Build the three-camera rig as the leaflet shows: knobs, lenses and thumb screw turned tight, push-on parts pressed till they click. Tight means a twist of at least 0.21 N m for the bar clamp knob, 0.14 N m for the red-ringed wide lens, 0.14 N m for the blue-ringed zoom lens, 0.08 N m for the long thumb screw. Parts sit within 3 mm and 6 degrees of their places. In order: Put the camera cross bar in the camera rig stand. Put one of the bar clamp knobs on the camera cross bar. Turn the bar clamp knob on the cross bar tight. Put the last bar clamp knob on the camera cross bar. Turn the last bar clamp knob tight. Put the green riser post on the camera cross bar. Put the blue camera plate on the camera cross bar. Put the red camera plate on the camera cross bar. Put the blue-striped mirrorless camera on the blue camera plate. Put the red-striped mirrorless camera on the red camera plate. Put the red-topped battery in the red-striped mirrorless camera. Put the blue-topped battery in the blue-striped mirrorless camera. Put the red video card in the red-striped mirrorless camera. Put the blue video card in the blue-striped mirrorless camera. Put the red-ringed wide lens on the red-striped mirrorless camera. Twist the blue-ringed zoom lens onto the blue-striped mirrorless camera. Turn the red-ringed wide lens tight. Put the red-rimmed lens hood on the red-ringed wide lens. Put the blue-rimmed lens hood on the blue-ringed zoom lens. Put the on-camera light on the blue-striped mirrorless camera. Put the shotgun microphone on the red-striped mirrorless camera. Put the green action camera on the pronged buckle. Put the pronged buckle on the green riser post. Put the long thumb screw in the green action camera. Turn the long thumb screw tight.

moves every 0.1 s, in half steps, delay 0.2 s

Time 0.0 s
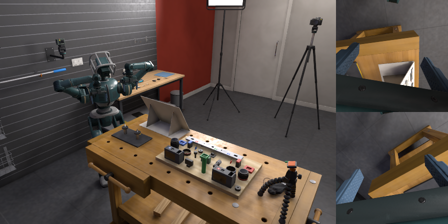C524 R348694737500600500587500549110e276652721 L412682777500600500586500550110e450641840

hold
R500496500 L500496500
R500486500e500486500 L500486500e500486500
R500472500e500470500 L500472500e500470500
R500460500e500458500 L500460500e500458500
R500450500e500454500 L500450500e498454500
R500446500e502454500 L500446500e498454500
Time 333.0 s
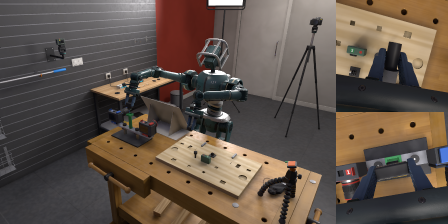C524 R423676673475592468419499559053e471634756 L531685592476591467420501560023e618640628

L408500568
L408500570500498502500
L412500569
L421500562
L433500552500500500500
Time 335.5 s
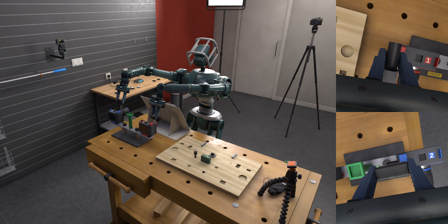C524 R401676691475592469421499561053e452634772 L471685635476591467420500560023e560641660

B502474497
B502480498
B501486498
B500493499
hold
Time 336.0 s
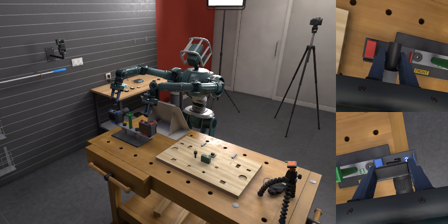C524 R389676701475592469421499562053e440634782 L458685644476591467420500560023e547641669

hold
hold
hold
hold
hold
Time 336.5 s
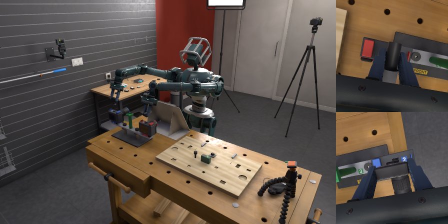C524 R388676701475592469421499562053e439634783 L458685645475591467420500561023e545641670

hold
R496514497 L497516495
R493532495 L491532492
R489556492 L489548490
R489566492500500498500 L493550493
R494552497 L499534496
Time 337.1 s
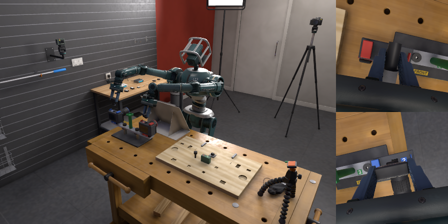C524 R387679701475592469421499562053e439636783 L457688644475591467420500561023e544642671

R498530500
R500512502 L500500500
hold
L500500500
hold
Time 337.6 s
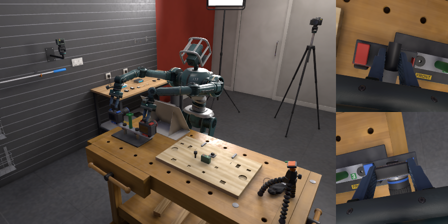C524 R386690700475592469421500562053e438641781 L456695643475591467420500561023e544646671

hold
R502500498 L500500500
R502504498500498500500 L500504500
R502510498 L500510500
R500516500 L500514498
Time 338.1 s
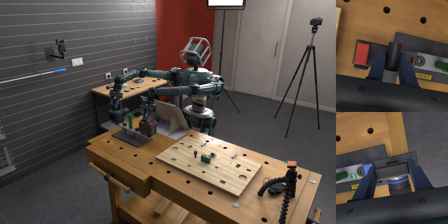C524 R386690700475592469421500562053e438641781 L456696643475591467420500561023e544646671

R500516500 L500512500
R500514500500500500500
hold
L500502498
hold
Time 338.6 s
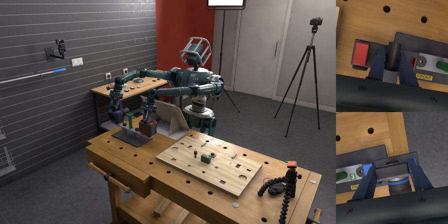C524 R386692700475591468421499561053e437641782 L456698643475591467420500561023e544647670

hold
R498522498 L498510498
R496530497 L497518495498500500500
R497532495 L497524495
R497532495 L497528495
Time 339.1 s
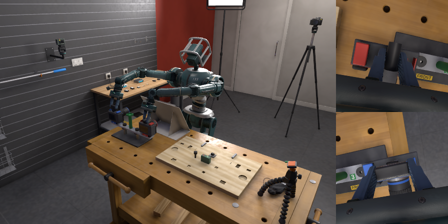C524 R386692700475591468421499561053e437641782 L456698643475591467421500561023e544647670

L497528493
R497524495 L497524495
R498512498 L498512498
R500500500 L500498498
R500496500 L502494500
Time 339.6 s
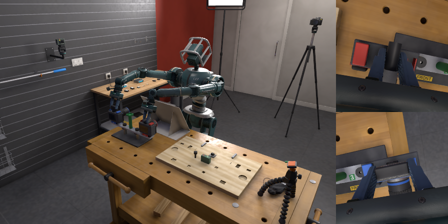C524 R386693700474591468421499561053e437642781 L456698643474590466421500561023e544648670

R500494500 L502492500
hold
hold
R500498500
R500502500498500502515 L502492500500500500515
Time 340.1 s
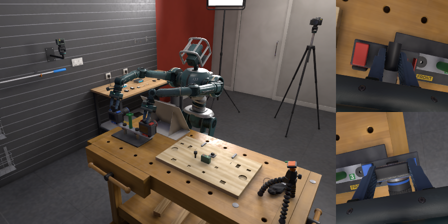C524 R386693700476592469421500561053e437642782 L456698643475591467420500561023e544647670

hold
R500502502
hold
R500500502 L500500502
R503488505 L503488507
R511472510502500500464 L508470511
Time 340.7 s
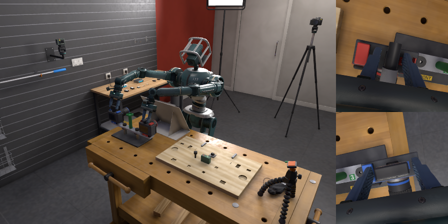C524 R386693700475591468421500561068e437642782 L456697643475591467420500561038e544647670

R525456518502498498500 L517446519
R543450521507492497500 L525432522500500500540
R570468519513482496500 L539444508
R597494514519472493500 L555470489
R614512510524466490500e504482511 L571502461502500498500
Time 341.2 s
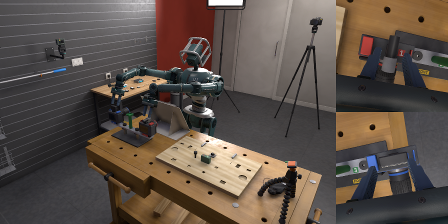C524 R391685703476592469419499559050e437638787 L459687647475591467420500561038e548641668

R618518507524462490500e504484499 L582524444
R618520507526462490500e506486491 L590538436
R620520509526462490500 L592538434
R618518511526464490500 L590536436
R612518510524464490500 L590536436
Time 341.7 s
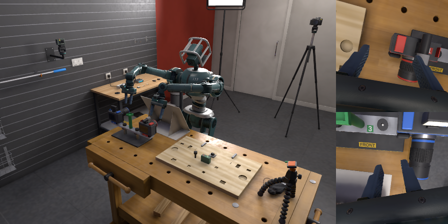C524 R419687706490598483406496533032e438633789 L478687638475591467421500561078e566639656

R584514508518472491500 L589536438
R554508505513482494500 L589536438
R526504502 L589536438500502500500
R510502500502498498500 L590536436
L590536436e577512498
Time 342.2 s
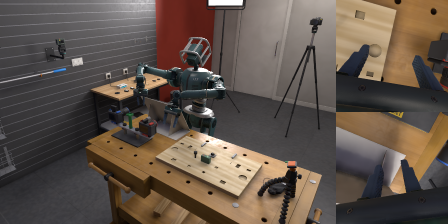C524 R442690709499600499400499506032e440632784 L501696622475591467421500561078e589645649

R498500500 L590536436e571512501
L587534437
L588534435
L590536436
L587534437
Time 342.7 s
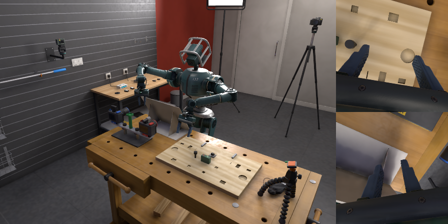C524 R444690709499600500400499505032e440632783 L525706606475591468421500562078e609650648

L592536436
L589534438
L585534441
L576534445500502498500
L553538460
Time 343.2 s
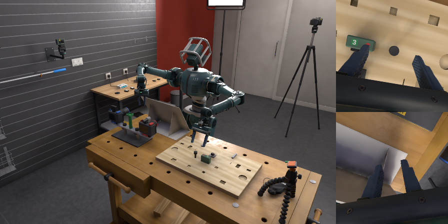C524 R443690709499600500400499505032e440632783 L549715590475591468421500562078e622655651

L532542477
L511528492
L502510498
hold
hold
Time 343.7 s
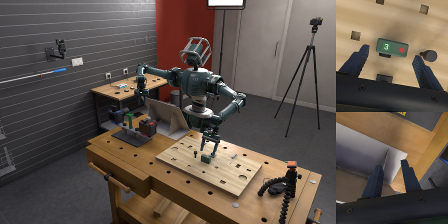C524 R443690709499600500400499505032e440632783 L562724581475592469422501563078e625659652

L500500500
hold
R502500498 L500500502
hold
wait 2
L495510495
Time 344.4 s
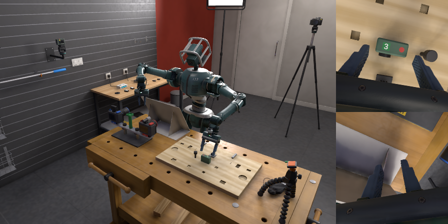C524 R444690709499600500400499505032e440632783 L561724582476592468422501562078e625659652

L491522490e481500493
L488536486
L488542484
L492534489
L495516493
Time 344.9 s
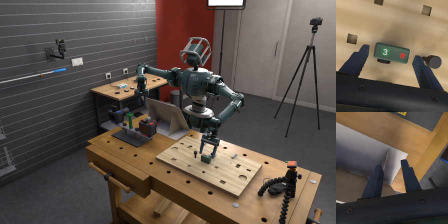C524 R444690709499600500400499505032e440632783 L559731579476592469422501562078e620661650

L498504498
hold
hold
L500500500500498502460
L500500500500498502460
L500500500500500500460
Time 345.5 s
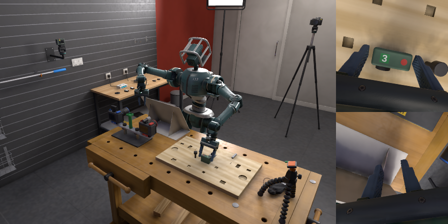C524 R444690709499600500400499505032e440632783 L559733578476592468422501562077e619662650

L500500500500500500460
L500500500500500500490
L500500500500500500490
L500500500500500500490
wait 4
L500488500
L500470500
L500446502
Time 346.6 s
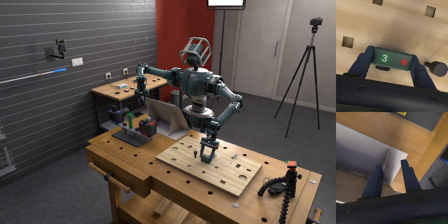C524 R444690709499600500400499505032e440632783 L559733578475591468421500562061e619662650

L495428505
L482418513500492498500
L464416522500484498500
L448416534500476500500
L441418541500474500500
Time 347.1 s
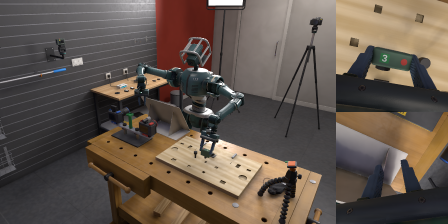C524 R444690709499600500400499505032e440632783 L556717580477592467419501559061e621655650

L436416542500472500500
L436416542500470500500
L434416544500470500500e450454498
L436418542500470500500
L436416542500470500500
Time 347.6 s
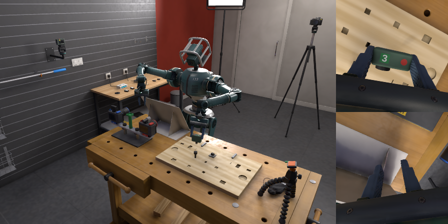C524 R444690709499600500400499505032e440632783 L542697589484591462408500539061e614648649

L438418543500472500500
L438420543500474500500
L447430538500476500500
L464452524500482500500
L482474513500490500500
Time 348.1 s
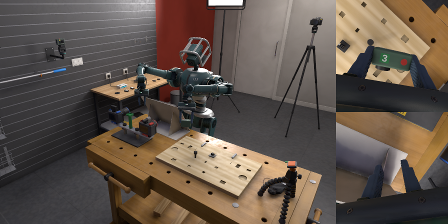C524 R444690709499600500400499505032e440632783 L525676599494591459401500514061e597637650

L495492505
hold
hold
hold
B500501502
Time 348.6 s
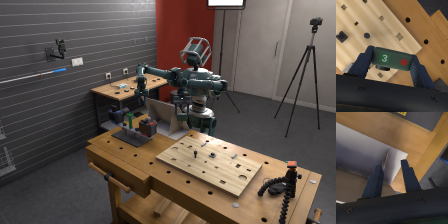C524 R444690709499600500400499505032e440632783 L520669603498591459400500506061e590633651

B501503509
R500500500 L500500498 B502506519
B503509530
B503512540
B503516550
